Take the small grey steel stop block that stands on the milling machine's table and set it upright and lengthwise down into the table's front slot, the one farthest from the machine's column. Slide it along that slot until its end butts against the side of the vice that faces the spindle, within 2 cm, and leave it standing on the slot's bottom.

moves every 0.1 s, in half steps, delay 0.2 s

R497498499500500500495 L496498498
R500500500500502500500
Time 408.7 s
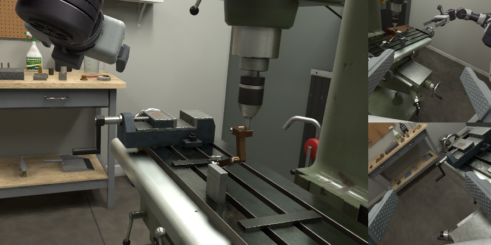C514 R463514401485529594596528506104e414489297 L357493490576515436435502424104e250502500

R505504501497504499490
R514512503493510500500
R525520506488516503494
R533526508483522503500
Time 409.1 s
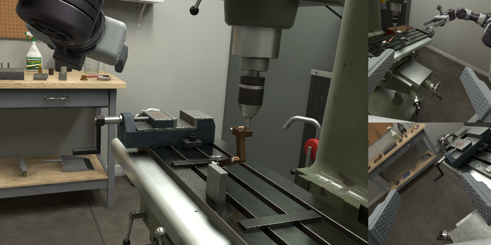C514 R464515401487531594596528504094e414489298 L357492490576515436435502424104e250502500

R539530511481526504493
R541532510480530502500
R541532510479530503492
R539530507479530503500
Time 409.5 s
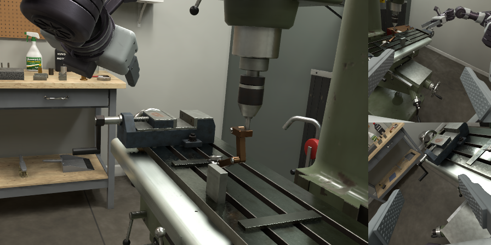C514 R474522404504544590594530481082e417486299 L357492490576515436435502424104e250502500

R539530507479530503491
R538530505479530503500
R536530506479530503493
R536532506478530502500
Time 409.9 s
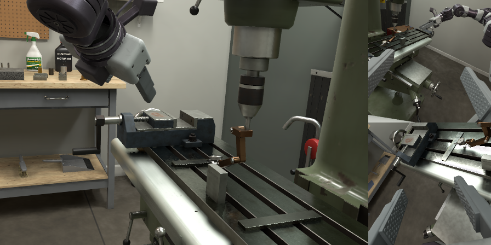C514 R481528405519556581587528460069e421483302 L357492490576515436435502424104e250502500

R538530505478528502500
R539532507479530503500
R541534506479530503500
R544536507479530503500e556504559
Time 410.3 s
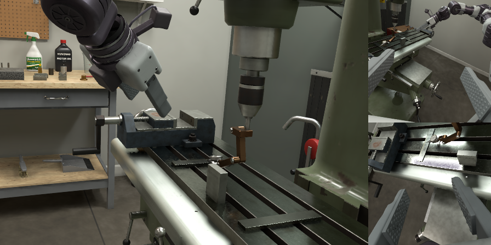C514 R491537407535570563574521436064e431478311 L357492490576515436435502424104e250502500

R547538509479530503500e562514568
R553542510479530503500e564524576
R556544511479530503500
R554544512479528503500
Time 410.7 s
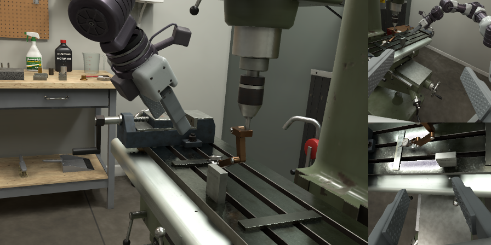C514 R502545409544579543557512419064e443480324 L357492490576515436435502424104e250502500

R547540512482524501500
R535530507487518501500
R521518504491512501500
R510508501495506499500
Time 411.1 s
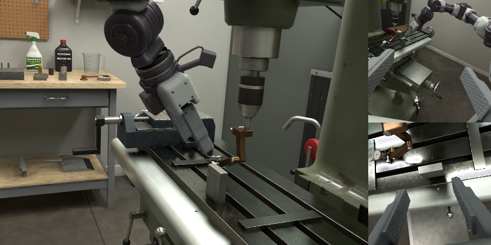C514 R512554412548584524542502409064e452487339 L357493490576516436435501424104e250502500

hold
R499498498
hold
hold
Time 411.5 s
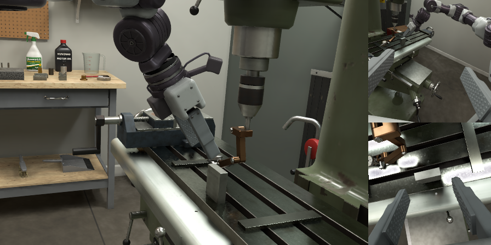C514 R514555412549585521540500408064e454489342 L357492490576515436435502424104e250502500

hold
hold
R493496497
hold
hold
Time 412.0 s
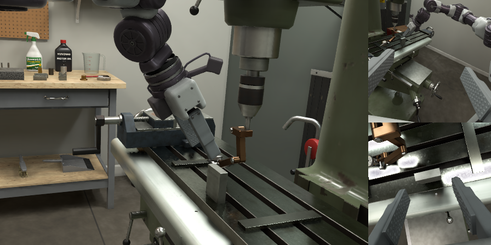C514 R514555412549585521540500408064e454489343 L357492490576515436435502424104e250502500

hold
hold
R501504502
R505514504500502500500
R512528509
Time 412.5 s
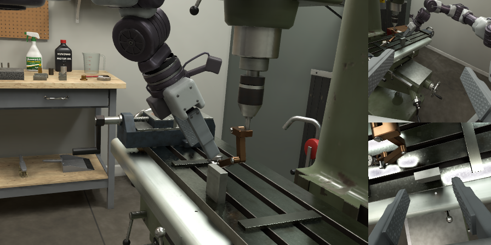C514 R514555412549585521540500408064e454489342 L357492490575515436435502424104e250502500

R521540511 L497500499
R523544512
R522544510
R518536510
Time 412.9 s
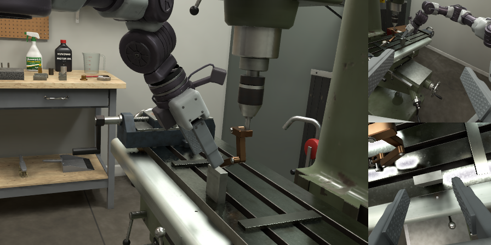C514 R518563414549585520539500408064e455492347 L357493490576515436435502424104e250502500

R513526506
R507516503
R503506501
L496498498
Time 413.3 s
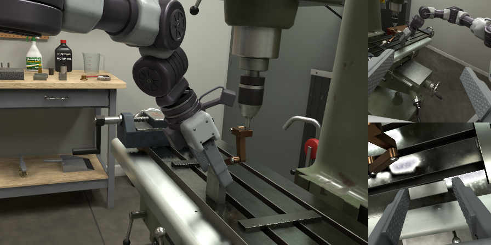C514 R522570416549585520539500408064e456494350 L357493490576516436435502424104e250502500

hold
R497498499500500500470
hold
hold
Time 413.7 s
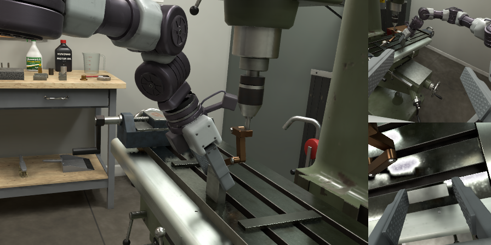C514 R523571416549585520539500408063e457495350 L357493490576515436435502424104e250502500

hold
hold
hold
hold
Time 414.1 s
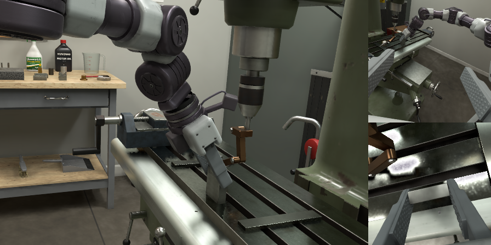C514 R523571416549585520539500408050e457495350 L357493490576515436435502424104e250502500

hold
hold
hold
R497490502
R493480509
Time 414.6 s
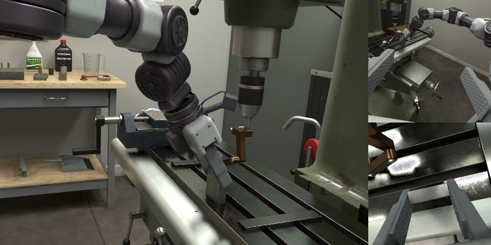C514 R523571416549585520539500408049e457495350 L357493490575515436435502424104e250502500

R485468530
R473464553
R463468578502502496500
R457476596507502491500
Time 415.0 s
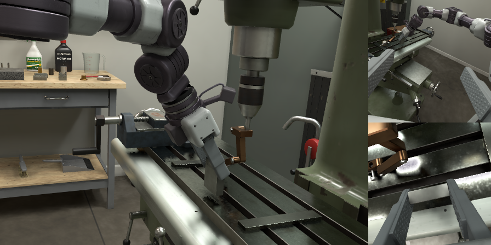C514 R520567422549585520539500408049e458496354 L357492489575516436435502424104e250502500

R458484605511500484500
R461490607516500476500
R463494606520500474500
R465498602518502475500
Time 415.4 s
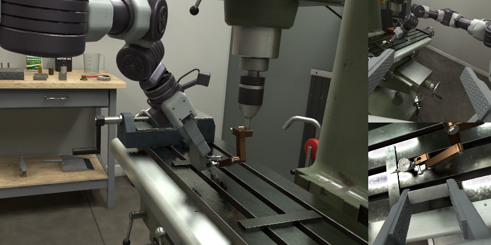C514 R512564444558577526538502408049e459502365 L357493490576515436435501424104e250502500

R471504592515502479500
R477510579511500487500
R484512559505500492500
R489510539502500496500
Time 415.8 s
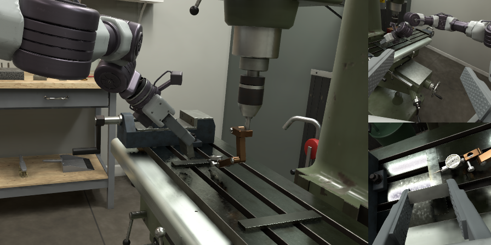C514 R507566464568565533538507408049e459509377 L357493490576515436435502424104e250502500

R492506521
R493502509
R495498503
hold
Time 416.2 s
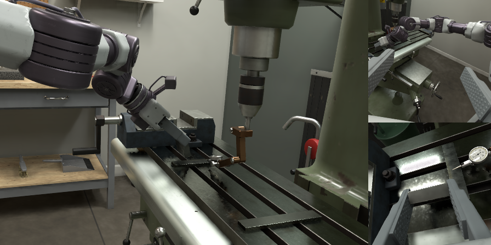C514 R506568470569564533538507408049e458512382 L357493490575515436435502424104e250502500

hold
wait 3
R496492498
hold
hold
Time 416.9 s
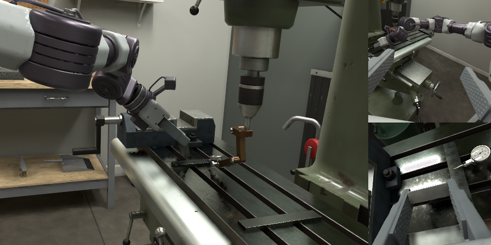C514 R506568471569564533538507408049e458512383 L357493490576515436435502424104e250502500

hold
R495498499
R493502500
R491506501
R491506501
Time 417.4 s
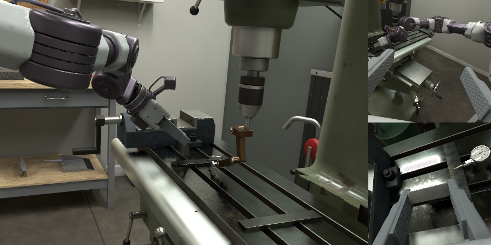C514 R505569471569564533538507408049e458512383 L357493490576515436435502424104e250502500

R490504499
R490500499500500500500
R493498500499500505500
R494496501496500512500
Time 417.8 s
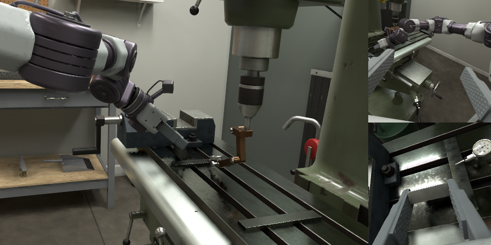C514 R504570471569564533538507408049e457513383 L357493490575515436435502424104e250502500

R495496503492498519500
R495496508490498522500
R493498509489498525500
R493498509489498525500
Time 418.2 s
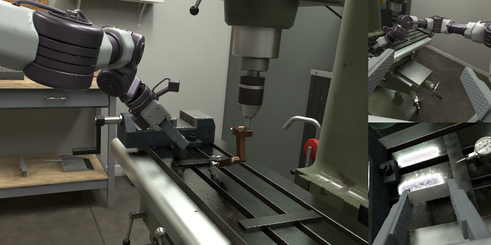C514 R505571472560574530538507408049e457512388 L357493490575516436435502424104e250502500

R495502508492498521500
R493504509492498519500
R493506511496500512500
R493508509495500508500
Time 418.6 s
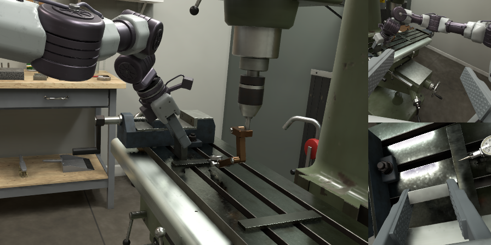C514 R505571474548584525538506408049e456509397 L357493490576516436435502424104e249502500

R494506506496500500500
R495506503496500498500
R495506503497500499500
hold
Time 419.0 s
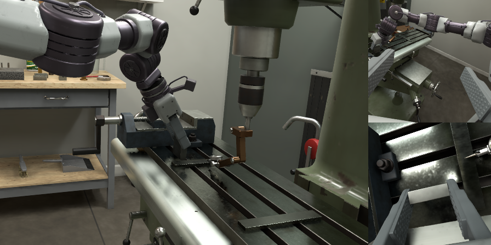C514 R505573475547586522538503408049e455509401 L357492489576515436435502424104e250502500

hold
R497504502
R497506502501500502509
R496510505498500501500
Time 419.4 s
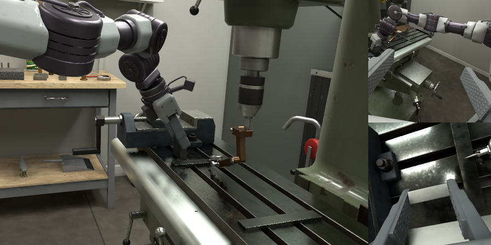C514 R505573475547586522538502408049e454509402 L357493490576515436435502424104e250502500

R495514508497500499500
R494516510496500498500
R495512508
R496514505
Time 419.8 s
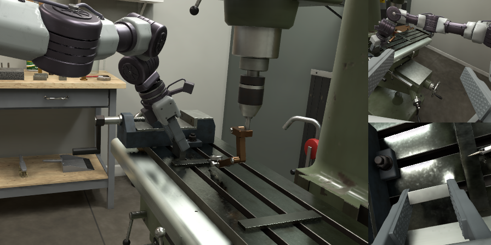C514 R505575476547586520538500408050e454510404 L357493490576515436435502424104e250502500

R498510501502500499510
R498506501502500499508
hold
R496498498
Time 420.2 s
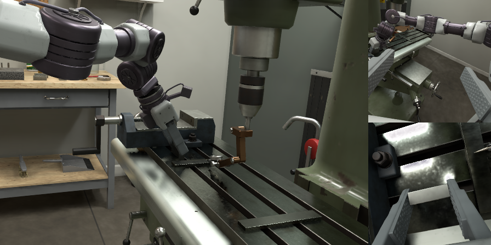C514 R504578478547586520538500408055e453511405 L357492490575515436435502424104e250502500

R495496496
R490486494
R486476492
R485468486499496498500
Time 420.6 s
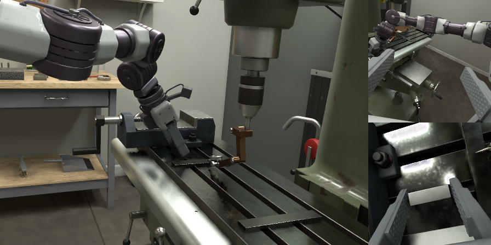C514 R504578478548586520538500408058e453511405 L357493490575515436435502424104e250502500

R484466477499492498460
R492476467502480499460
R505490457502470499460
R513500452502466499460
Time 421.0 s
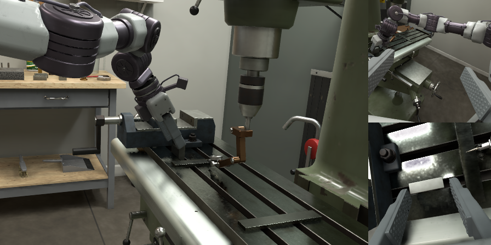C514 R501571474547585524545500411051e456509397 L357493490575515436435502424104e250502500

R516504456503466498460
R513510471503472498466
R512516488501480497500
R509522507
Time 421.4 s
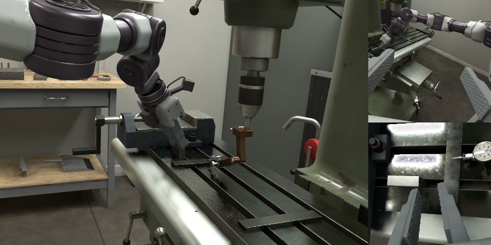C514 R505573465541584535565500424016e459508381 L357492489576516436435502424104e250502500

R503524521
R493518532
R487508536
R481502539
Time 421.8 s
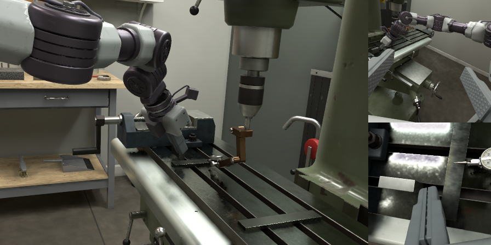C514 R506578469540584537568500426000e458510385 L357493490576515436435501424104e250502500

R478500541e493500546
R479500536
R484498528
R489498516
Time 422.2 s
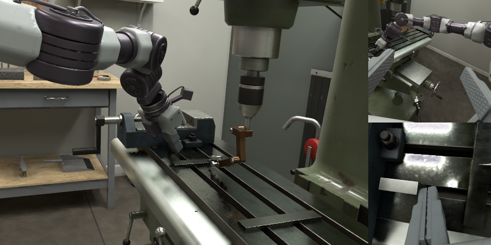C514 R503579476540584536568500426000e457511390 L357493490575516436435502424104e250502500

R493498509
R495496503
hold
hold
